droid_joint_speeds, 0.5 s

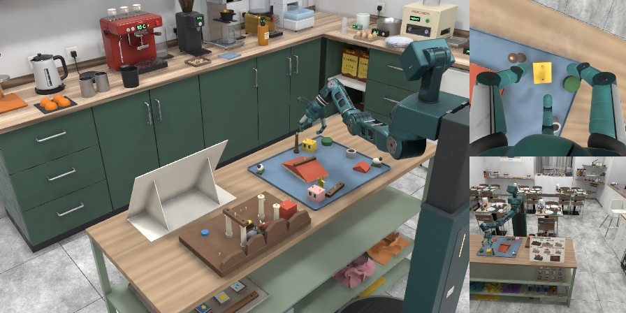R joints 27 71 41 44 -99 82, 703 -221 128, 34 -9 -93, -25 -97 0, 72, tips 0 -44 153, 38 22 153, -38 22 153. Torso joints 542. Base. Camera -636 1324 1111, 68 -54 -49, -64 -77 -4

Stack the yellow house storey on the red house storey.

[0.00, -0.07, 0.01, -0.01, 0.05, -0.06, 0.51, 0.000, 0.000, 0.000, 0.000, 0.000, 0.000, 0.000, 0.000, 0.000, 0.000, 0.000, 0.000, 0.000]
